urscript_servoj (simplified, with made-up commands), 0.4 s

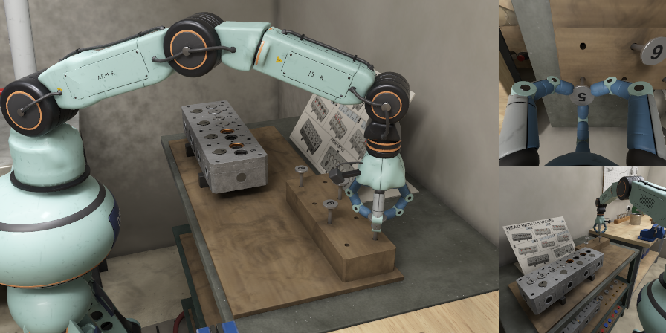R joints 30 60 46 3 71 -93, 587 -344 108, 0 1 -100, 48 88 1, 28, tips 0 -23 131, 18 10 131, -19 11 131. Torso joints 313. Base. Camera 147 -1128 681, 21 86 -45, 97 -26 -4
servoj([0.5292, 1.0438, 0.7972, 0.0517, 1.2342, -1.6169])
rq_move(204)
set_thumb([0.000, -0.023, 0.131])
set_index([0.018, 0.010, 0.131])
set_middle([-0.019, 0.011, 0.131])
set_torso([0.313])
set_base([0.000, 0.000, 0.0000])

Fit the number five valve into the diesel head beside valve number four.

servoj([0.5327, 0.9909, 0.7326, 0.0507, 1.3514, -1.6142])
rq_move(231)
set_thumb([0.000, -0.006, 0.121])
set_index([-0.003, -0.002, 0.115])
set_middle([0.003, -0.002, 0.113])
set_base([0.000, 0.000, 0.0002])
